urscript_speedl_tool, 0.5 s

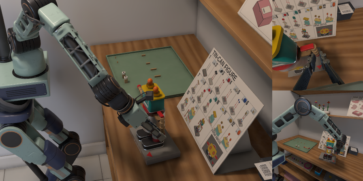R 44 892 1105, 56 80 20, 35 -1 -94, 18. Base. Camera 1012, -2 54 84, 100 4 0

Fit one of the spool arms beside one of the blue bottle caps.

speedl(in_tool([-0.014, 0.000, 0.019, 0.00, 0.00, 0.00]), a=5)
rq_move(254)
set_base([0.000, 0.000, 0.000])
